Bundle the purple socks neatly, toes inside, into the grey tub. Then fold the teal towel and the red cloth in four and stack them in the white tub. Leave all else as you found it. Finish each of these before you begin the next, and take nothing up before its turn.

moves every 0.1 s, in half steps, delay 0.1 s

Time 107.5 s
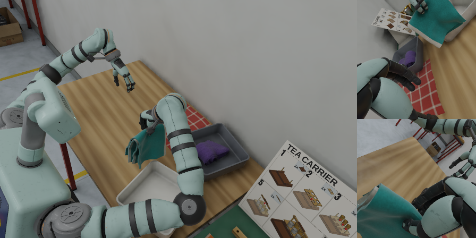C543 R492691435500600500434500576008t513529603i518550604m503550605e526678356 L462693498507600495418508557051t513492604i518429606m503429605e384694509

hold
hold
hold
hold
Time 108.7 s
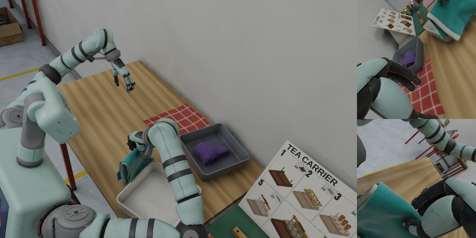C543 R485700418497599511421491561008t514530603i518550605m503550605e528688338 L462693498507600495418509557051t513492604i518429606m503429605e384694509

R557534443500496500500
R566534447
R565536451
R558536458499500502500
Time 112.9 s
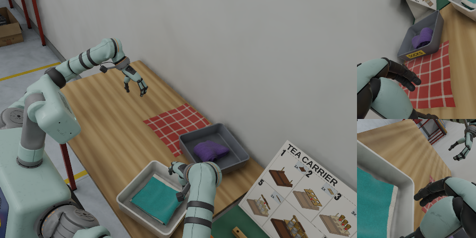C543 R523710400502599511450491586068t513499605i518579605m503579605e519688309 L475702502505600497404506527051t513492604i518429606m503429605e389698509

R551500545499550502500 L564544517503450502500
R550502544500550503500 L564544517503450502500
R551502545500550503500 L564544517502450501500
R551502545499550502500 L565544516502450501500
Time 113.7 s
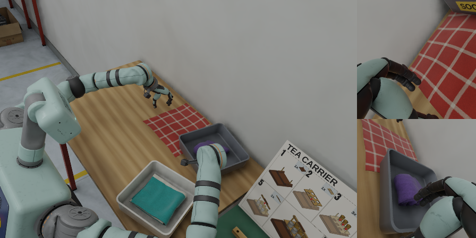C543 R546711420502600505524494597068t513499605i518579605m503579605e526690326 L504723510500600499412500453051t513492604i518429606m503429605e412701501

R550502547497550500500 L538556508503484500500
R548502545499550502500 L522552507
R548502545499548502500 L508540503
R545506540497548500500 L500524500
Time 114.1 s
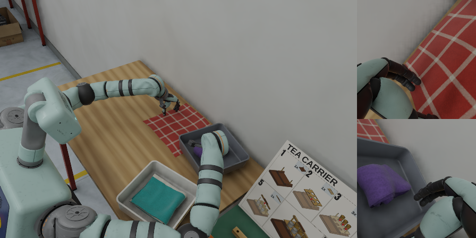C543 R558711430501600503558497581068t513499605i518579605m503579605e528689341 L513735513499600500421499439051t513492604i518429606m503429605e421704495

R540510534497550500500
R531524528497538500500
R526544522498520499500
R517556510
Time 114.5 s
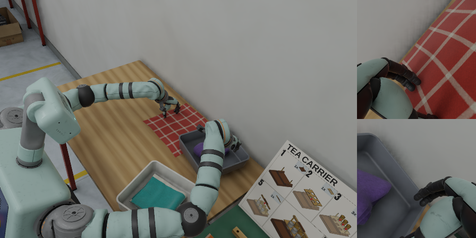C543 R567714438499600501582500557068t513499605i518579605m503579605e527688355 L514737513500600501420501439050t513492604i518429606m503429605e421706495

R507558500
R503544492500500500500 Lm500499501
R505528486
R505514486
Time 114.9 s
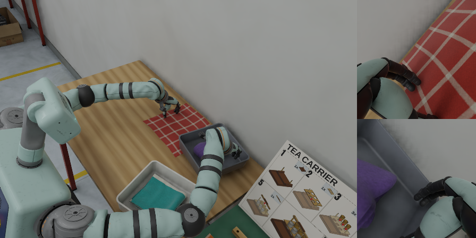C543 R570725439500600500584500555068t513499605i518579605m503579605e528693356 L514737513500600501420501439050t513492604i518429606m503430605e421706495

hold
Lt500499501
Li500500499m501499501
hold
R500498497 L490504507
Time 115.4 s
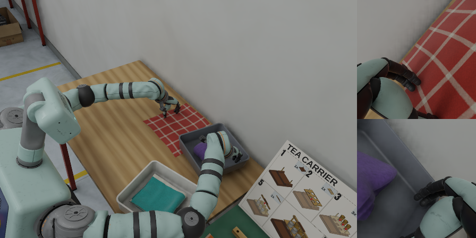C543 R571728438500600500584500555068t513499605i518579605m503579605e528695354 L514737513500600501420501439050t513492605i518430605m503430605e421706495

R502498494 L478504523
R502496494 L470504535
R500496493 L466502540t498500499i500500501m499499500
L462502544
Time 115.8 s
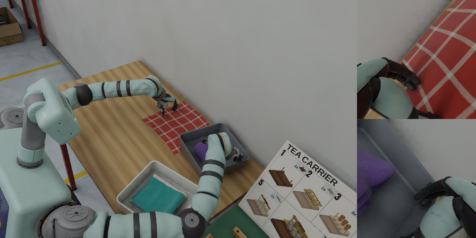C543 R571728436500600501584500555068t513499605i518579605m503579605e528695353 L510737518500600501420500440050t514492605i518429605m505429606e418706497

L459502549t497500499
L467502538m499499500
L483502517
hold
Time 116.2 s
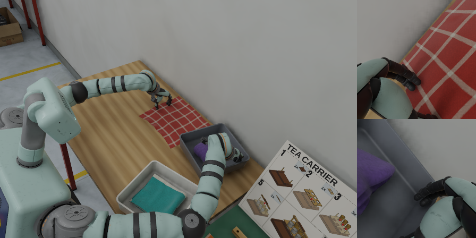C543 R571728436500600500584500555068t513499605i518579605m503579605e528695352 L503737526500600501420501440050t512491604i518429606m504429605e412707500

Lt500501500
hold
R498496499t499499499i500499500m500499500 Lm499499501
R496478502t499505500i500495500m500495500
R494452508 Lt501501501
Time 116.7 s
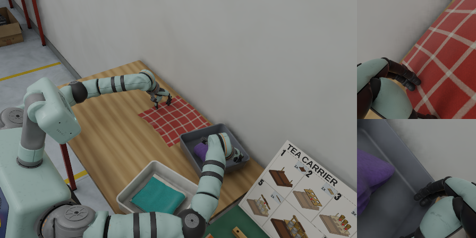C543 R571728436500600500584500555068t513499605i518579605m503579605e528695352 L503737526500600501420501440050t512492604i518429606m504429605e412707500

R483438520t500505500i500495500m500495500
R471438533501498498500t500504500i500495500m500495500 Lt501500500i500500499
R452456549502496497500t500504500
R435480561502496497500t500502500m500499500
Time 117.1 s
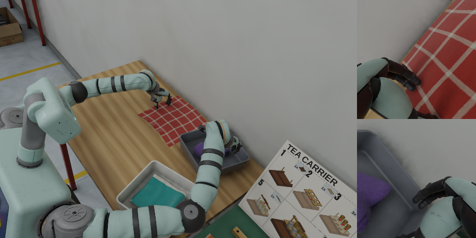C543 R567715442500600501583499556055t513505605i518572605m503572605e527689357 L503737526500600501420501440050t512492605i518430605m503429605e412707500

R428496568502496497500t500507500i500495500m500498500 Li500500501
R425500572504494495500t500501500i500499500m500499500 Li500500501
R424500570504494495500t500505500i500497500m500497500e481496556
R425500569504496495500t500499500i500502500m500501500
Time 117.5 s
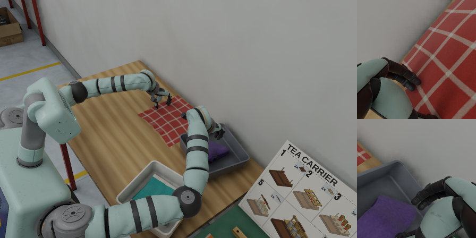C543 R554714455503600503581496558048t513509605i518568605m503571605e525689367 L503737526500600501420501440050t512492604i518429605m503429605e412707500

R425498569504494495500m500501500
R425500569502494497500m500501500
R431508571501494498500
R440520572501494498500t500499500
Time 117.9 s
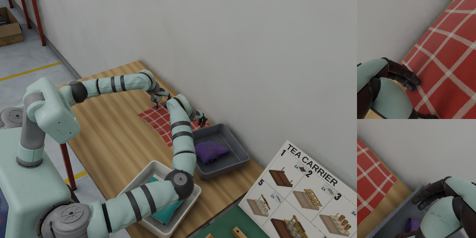C543 R535715473506600505578492562049t512509605i518570605m503571605e519687380 L503737526500600501420501440050t512492604i518429606m503429605e412706500

R467540562498496503500 Lm500499500
R504564545492498511500 Li500500499
R525574531492500511500
R525570521
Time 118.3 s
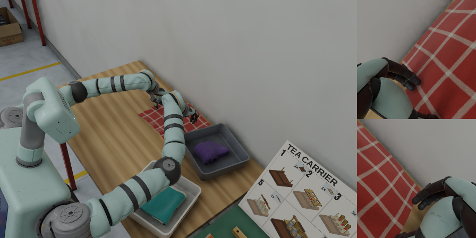C543 R531726485501600500577499564050t512508605i518570605m503571605e510691394 L503737526500600501420501440050t513492604i518429605m503429605e412706500

R516554509
R507538500 Li500500501
R502522497
R501508496
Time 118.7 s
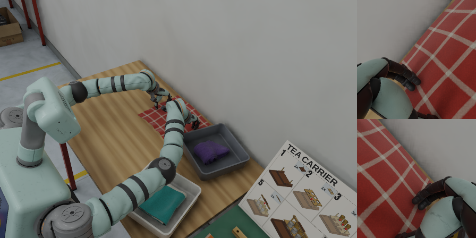C543 R534737488500600500577500564050t512508605i518570605m503571605e506697398 L503737526500600501420500440050t513492604i518429605m503429605e412706500

Lm500500501
hold
Ri500499500 Lt500499501
Rt500505500i500495500m500495500 L497502498t500494500i500504500m500505500
R498502493 L495502496t500495500
R496502492i500495500 L494502495i500504500m500505500
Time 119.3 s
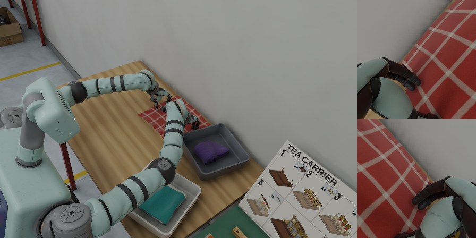C543 R534737488500600500577500564050t512508605i518570605m504571605e506697398 L503737526500600501420501440050t513492605i518429606m503429605e412706500

R496502492t500505500i500495500m500495500 L494502495t500496500i500505500m500505500
R496502492i500495500 L494502495t500496500m500505500
R496502492t500504500i500495500m500495500 L494502495t500496500i500505500m500505500
R496502492t500504500i500495500m500496500 L494502495t500496500i500506500m500505500
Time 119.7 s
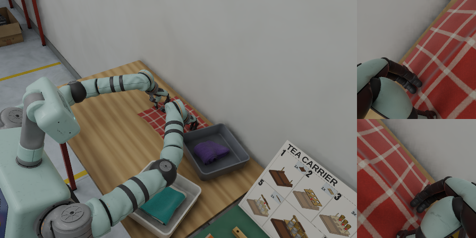C543 R533737487500600500577500564038t512513605i518563605m504564605e508698397 L502737526500600501420501440039t513486605i518434606m504436605e410707501

R498502493t500504500i500495500m500496500 L494502495t500496500i500506500m500505500
R498502493t500504500i500495500m500496500 L494502495t500496500i500506500m500505500
R496502492t500504500i500495500m500496500 L492502494t500496500i500507500m500505500
R496502492t500505500i500495500m500496500 L492502494t500496500i500507500m500505500
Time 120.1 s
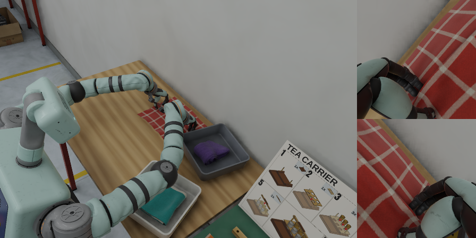C543 R532737486500600500577500564029t512517605i518558605m504559605e508698396 L501737525500600501420501439029t513481604i518439606m504441605e409707501

R496502492t500504500i500494500m500496500 L494502495t500496500i500507499m500505500
R496502492t500505500i499494500m500496500 L494502495t500496500i500507499m500505500
R496502492t500505500i499494500m500496500 L495502494t500496500i500507500m500505500
R496502492t500504500i500494500m500496500 L495502494t500496500m500505500
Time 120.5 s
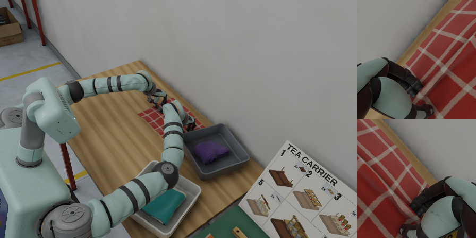C543 R531737485500600500577499564018t513523604i518552606m504554605e509698395 L500737524500600501420501439017t513477604i518447605m504447605e408707502

R496502492t500505500i500493499m500496500 L494502495t500496500i500505500m500505500
R496502492t500505500i500493499m500496500 L492502494t500496500i500507500m500505500
R496502492t500505500i500494499m500496500e502498497 L492502494t500495500i500507500m500505500
R496502492t500505500i500495499m500496500 L494502495t500495500i500508499m500505500
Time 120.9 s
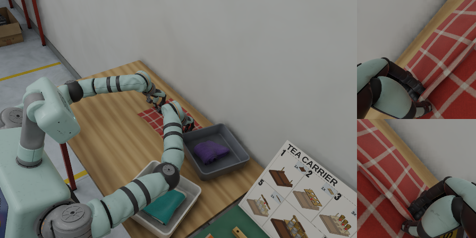C543 R530737485500600500577499564008t513527605i518546605m504550605e510698394 L499737523500600501420501439008t513473605i518452606m504453605e407707502

Rt500505500i500495499m500495500 L495502496t500495500i499507498m500506500
Rt500505500m500495500 Lt500494500m500506500
R501502496t500506500i500495499m500495500 Lt500495498m500501499
R501488496t500501499i499497499m500494500 L498488499t500489497i499508497m500503498
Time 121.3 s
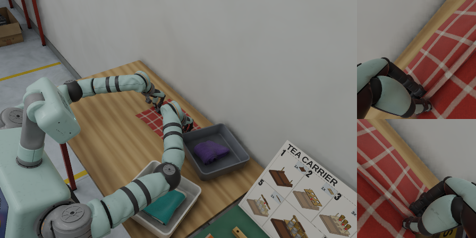C543 R529737484500600500577500564000t513531605i518543606m504545606e511697394 L498737523500600501420500439000t513471606i518458606m504459606e406708503

R500466497i499499499m500494499 L497466500t501484494i499511495m500505497
R500444497t500510497i499495498m500497498 L497444500t501483494i499512495
R498436496t501516496i499493498m500498498 L497436498
R498430496t501520494i499491496m500497497 L497430498
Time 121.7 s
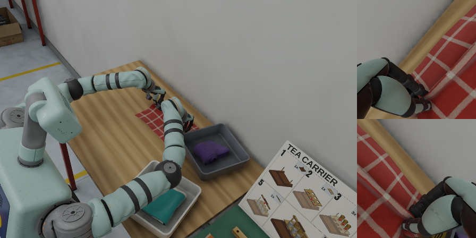C543 R530731484500600500577500564000t513529605i518541605m504540606e511694394 L498731523500600500420500439000t514470605i520459605m503459605e407704503

R500424497 L497424500
R498416499t501518494 L499416502501498498500
R497410500502500497500 L498408503502498497500
R497422500508502493500 L495420504506498492500
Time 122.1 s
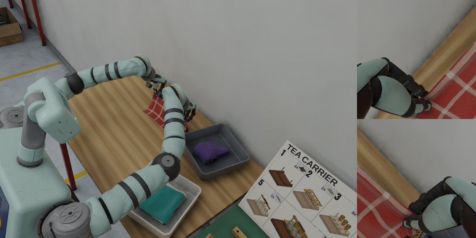C543 R529715485500600500577500564000t513533605i519543606m503541605e509686396 L498715524500600501421501439000t513471605i519459605m503459605e409696503

R494446501511504488500 L495446504509498487500
R497472500509502487500 L496472502508498489500
R500490497 L497488500
R500498497
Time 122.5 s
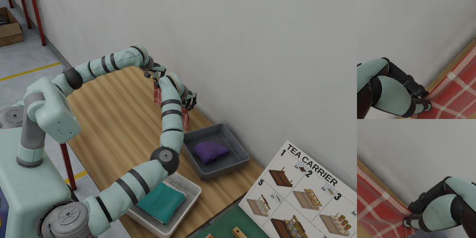C543 R529702486508600506578490562000t513533606i520543606m503542605e508681395 L497702525508600506422510438000t513471605i519459605m503459605e408691503

L500498497
hold
hold
hold
